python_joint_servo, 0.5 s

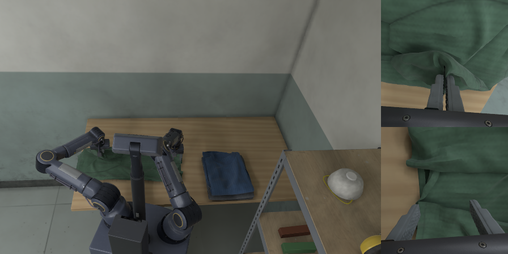R joints -49 74 -57 75 41 60 -24, 546 -26 62, 0 0 -100, -32 95 0, 75. L joints 77 55 80 106 91 -68 -132, 468 412 96, 28 10 -95, -32 95 0, 4. Torso joints 518. Base. Camera -716 -264 1603, 71 9 -70, 20 -98 8
right.servo_j([-0.853, 1.290, -0.993, 1.314, 0.718, 1.052, -0.412])
right.gripper.move(0.075)
left.servo_j([1.338, 0.953, 1.394, 1.846, 1.586, -1.194, -2.311])
left.gripper.move(0.004)
torso.move(0.518)
base.move(0.000, 0.000, 0.000)

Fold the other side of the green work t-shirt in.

right.servo_j([-0.851, 1.292, -0.991, 1.314, 0.719, 1.050, -0.413])
left.servo_j([1.537, 0.953, 1.417, 2.148, 1.268, -1.028, -2.063])
left.gripper.move(0.006)
torso.move(0.519)
